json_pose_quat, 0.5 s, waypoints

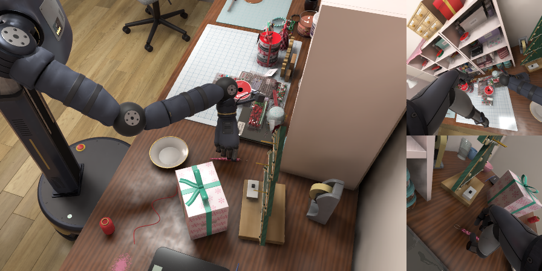R 631 -291 39, 9 -1 -100, -13 -99 0, 10, tips 18 29 107, 17 65 108, 6 43 74, -10 40 66, -22 39 59. L 503 -93 502, 0 0 -100, -100 0 0, 96, tips 15 12 123, 21 -106 124, 4 -106 125, -13 -107 122, -28 -104 102. Camera 493 -966 1010, 4 62 -79, 100 -8 -2
{"right": {"position": [0.631, -0.291, 0.039], "rotation": [0.001, 0.997, -0.066, 0.044], "gripper": 0.010, "thumb": [0.018, 0.029, 0.107], "index": [0.017, 0.065, 0.108], "middle": [0.006, 0.043, 0.074], "ring": [-0.010, 0.040, 0.066], "little": [-0.022, 0.039, 0.059]}, "left": {"position": [0.503, -0.093, 0.502], "rotation": [0.000, -0.707, 0.707, 0.000], "gripper": 0.096, "thumb": [0.015, 0.012, 0.123], "index": [0.021, -0.106, 0.124], "middle": [0.004, -0.106, 0.125], "ring": [-0.013, -0.107, 0.122], "little": [-0.028, -0.104, 0.102]}}

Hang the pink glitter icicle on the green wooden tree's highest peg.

{"right": {"position": [0.631, -0.293, -0.009], "thumb": [0.017, 0.029, 0.106], "little": [-0.022, 0.039, 0.060]}}
